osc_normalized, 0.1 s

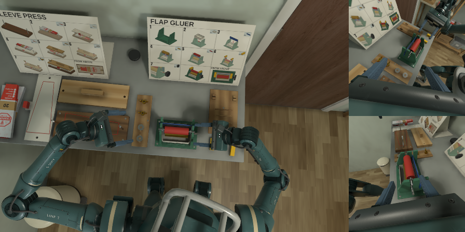R 382 -41 124, 7 82 -57, 99 0 12, 65. L 372 232 208, 27 -71 -65, -93 -36 0, 100. Base. Camera 209 44 1122, 23 1 -97, 9 -100 1

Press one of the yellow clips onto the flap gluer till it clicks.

[-0.024, -0.125, -0.043, 0.001, 0.043, -0.003, -0.27, 0.000, 0.000, 0.000, 0.000, 0.000, 0.000, -0.82, 0.000, 0.000, 0.000]
